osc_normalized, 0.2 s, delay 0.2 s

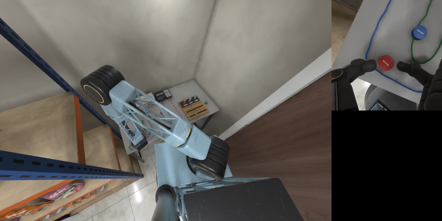R 334 408 823, 35 26 -90, 63 -77 3, 43, tips 0 -34 158, 30 124 157, 0 32 160, -30 124 157. Base. Camera 8 193 1827, 52 -7 -85, -14 -99 0

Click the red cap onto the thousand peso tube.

[-0.004, 0.004, -0.017, 0.000, 0.000, 0.000, 0.43, 0.000, 0.000, 0.000, 0.000, 0.000, 0.000, 0.000, 0.000, 0.000, 0.000, 0.000, 0.000, 0.000, 0.000, 0.000]
